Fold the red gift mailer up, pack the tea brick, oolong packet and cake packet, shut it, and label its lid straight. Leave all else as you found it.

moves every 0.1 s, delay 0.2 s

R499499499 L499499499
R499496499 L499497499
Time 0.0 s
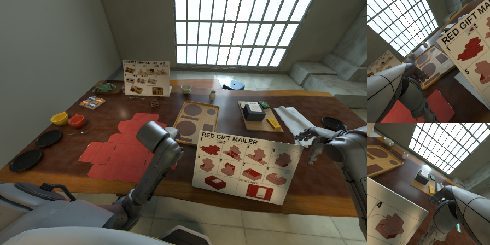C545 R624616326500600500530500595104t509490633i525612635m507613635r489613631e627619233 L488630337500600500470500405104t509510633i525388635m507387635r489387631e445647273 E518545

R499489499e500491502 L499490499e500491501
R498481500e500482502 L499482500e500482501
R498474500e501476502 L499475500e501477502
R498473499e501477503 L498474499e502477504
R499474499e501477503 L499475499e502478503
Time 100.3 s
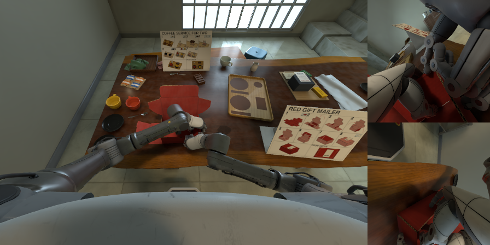C557 R513669333498564577411533470044t512509632i516591632m507547580r489544571e609629260 L521680348505599509400506496038t513481634i525427635m506426635r489426631e425626293 E500557

R500499500e501499501 L504496500500500503500t501476491i498521493m500511497r500507498
R499495500 L505495500500500503500t500476491
R499492499 L505494499500500503500t500475492i498520494m499510498r500506498
R502492499t500501500 L503496498500500503500t500474491m499509498r500504499
R504493499t500498500 L501498498t500474490i498518494m499509498r500503500
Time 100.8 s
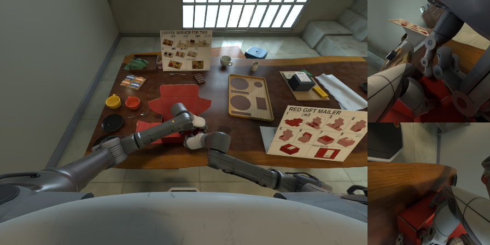C558 R513668332498566575410532469042t512512631i516591632m507547580r489544571e609629259 L523680348499600508400499496017t516466632i524434634m507433633r489432630e428626293 E500557

R503496500 L500499499t500475490i498519493m500510497r500500501
Lt498480492i498519493m500510497r500500501
Rt499497500 L499499500t498479491r500501500
Rt500499500 Lt498476490i497519492m500510496
Lt498474489m500510496r500502500
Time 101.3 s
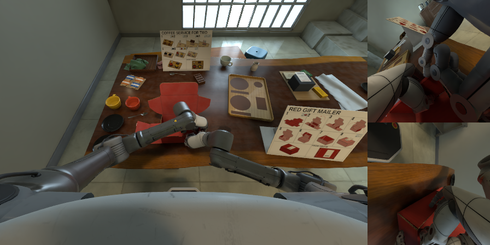C558 R514666332497567574410530469042t512511631i516591632m507547580r489544571e610627260 L524679348496600508400497496004t517460631i524440634m506439633r489435630e430625294 E500557

Lt498474489
Lt498473488i500519492
Lt498472488r500502500
Lt497472488
Lt497472488i502519491m499509496
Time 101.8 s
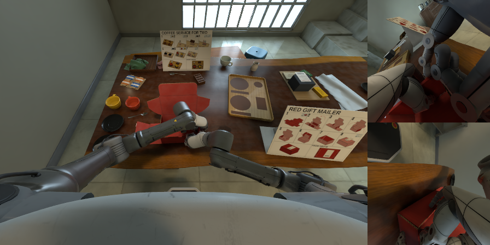C558 R514666332497567574410530469043t512510631i516591632m507547580r489544571e611627260 L524679348496600508400497496004t517461632i520441634m507441634r489438630e430625294 E500557

L499499498t496472487r500502500
Lt496472487i500519491
Lt496471487i495514494
Lt496470487i494510495r500504499
Lt495470487i494511495
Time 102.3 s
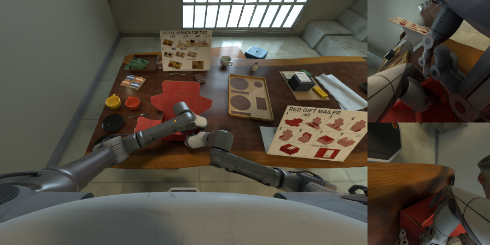C558 R514666332497567574410530469043t512510631i516591632m507547580r489544571e611627260 L524679347496600508400497496004t517462633i529444634m506441634r489438631e429625294 E500557

Lt495471487i496514494m500510495
R500499498498497499500 Lt497486495i498508497m500505498r500501500
R501497497495490499500 Lt500501500i501501500m499500500r500499500
R502496496492485499500 L499500499t500501500m499499500r500498500
R502496497490483498500 Lt500501500i501500500r500498500
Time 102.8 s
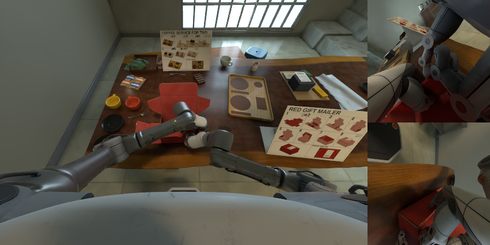C558 R514666332496567574410530467043t512510631i516591632m507547580r489544571e611626261 L524679347496600508400497496004t517461633i525441635m507441634r489440630e430625294 E500557

R501497498492486498500 L499501499i500500499m500499499r500498500
R500497499 Lt500500499i500499499m500498500r500498500
Lt499504499i500495499m500495500r500494500
R500499498499500500500 Lt499508500i500488500m501491501r500491501
Lt499508502i499488501m501491501
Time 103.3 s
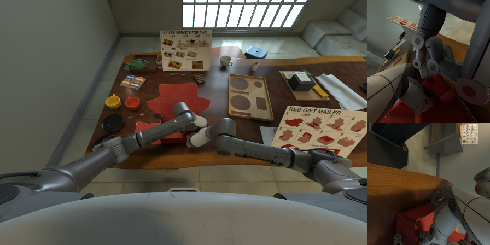C558 R515665330482576563421527445043t512510631i516591632m507547580r489544571e619613276 L523680347496600508400497496009t516464633i526440635m506439634r489437630e429625293 E500557

Lt499504502i499493501
Lt500500501
R499500499500498500500 Lt500498500
R501501497500494500500
R502503497500493500500
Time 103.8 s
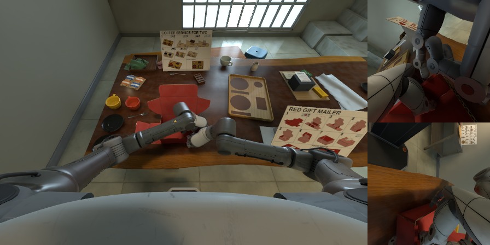C558 R515665330482576562421527444043t512510631i516591632m507547580r489544571e619613277 L523679347496600508400497496028t515472634i525428635m507429635r489429631e429625294 E500557

R501506498 L500500499
R499507499
R499507499
R499507499
R500509499t500501500
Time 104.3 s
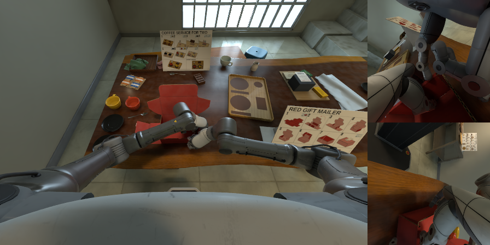C558 R515667330477576561425526439043t512510631i516591632m507547580r489544571e620611279 L524680347496600508400497496026t515471634i525428635m507428635r489428631e430625294 E500557

R500511500
R500513500
R500515500t500503499
R500516500t501504499
R500516501
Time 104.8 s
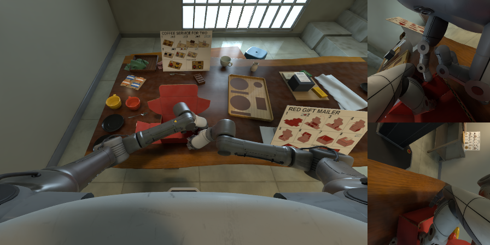C557 R515668331478575563426529440045t512508631i516591632m507547580r489544571e620612279 L524680348496600508400497496026t515471634i525428635m507428635r489428631e430626295 E500557

Rt501506499
Rt501507499
R501515501t501508499
hold
Rt501508499
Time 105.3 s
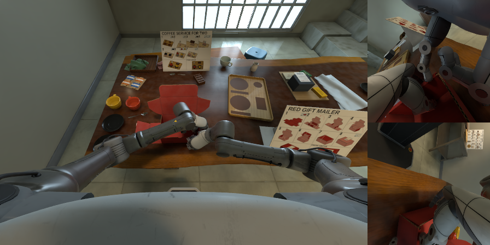C557 R515669331480574565426531441046t512507630i516591632m507547580r489544571e619614278 L524680348496600508400497496026t515471634i525428635m507428635r489428631e430625296 E500557

Rt501509499
R500513500 L499495501t499504500i500496500m500496500r500495500
R500509500 L499488501
R501504500t501509498 L499479501m500496500
R501498500 L499470500
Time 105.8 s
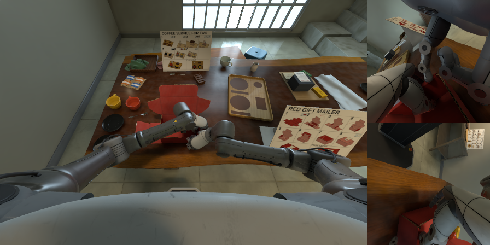C557 R515669331480573565426532441044t512509631i516591632m507547580r489544571e619614278 L523679348496600508400497496027t515471634i525428635m507428635r489427631e430625296 E500557

R500492497 L497465498
R500485493 L494464497
R503479486t500498500e509494496 L488467497
R507477476t499494501 L479473496
R506482476t499494501 L479483496
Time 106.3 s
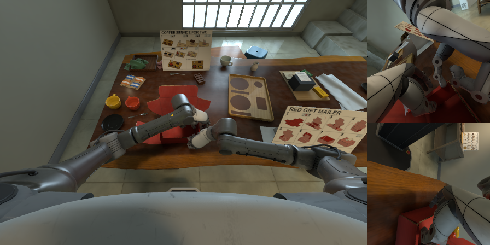C558 R515665329478576561425527439036t514518629i516591632m507547580r489544571e621610278 L522664347496600508400497496034t514475634i525424635m507424635r489424631e426622297 E500557

R503490488t499496501 L488492498
hold
hold
hold
hold
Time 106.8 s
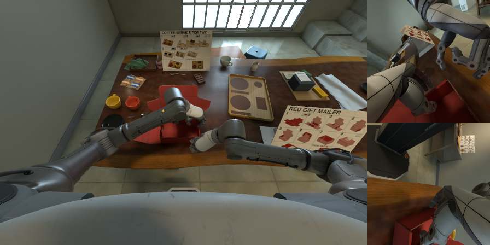C558 R518658322478576561425526439042t512511630i516591632m507547580r489544571e626608275 L515656347496600508400497496034t514475634i525424635m507424635r489423631e419620299 E500557

hold
R499500498
R499500498
hold
hold
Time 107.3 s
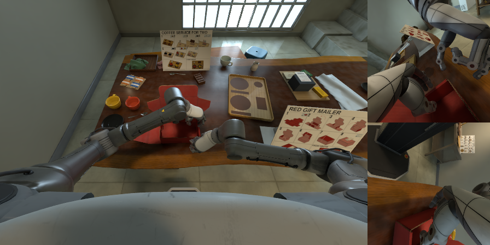C558 R518658321477576561425526439042t512511630i516591632m507547580r489544571e626608275 L515656346496600508400497496034t514475634i525424635m507424635r489423631e419620298 E500557

Rt500499501i500501501
Rt499495502i502506503m499501512r500499505
Rt498490503i505510504m498512534r499501526
Rt497483502i506515503m499543550r498529554
Rt497484501i506512501m500557542r498558553
Ri504507500m501547520r500560532
Ri503505499m501529503r501539507
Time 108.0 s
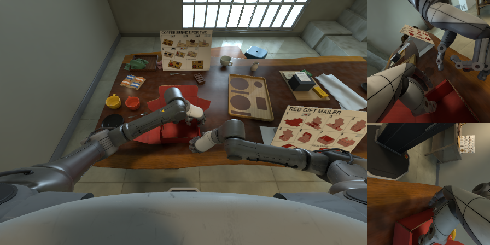C558 R518658321477576560425526439064t510500634i520603636m505559615r488545600e625608274 L515656346496600508400497496034t514475634i525424635m507424635r489423631e419620298 E500557

Rm501513499r501517499
Rr501511499
R498496502497503500500t501505500i500497500m500493500r500497499 L488499497501499499500t500503500i500497500m500497500r500497500
R495490506492508500500t501509500i500493500m500488500r500490500 L467499493501499498500t499506500i500493500m500494500r500493500
R492486510489512500500t502511500i500490500m500488500 L450498491502499497500t498510500i500490500m500491500r500490500
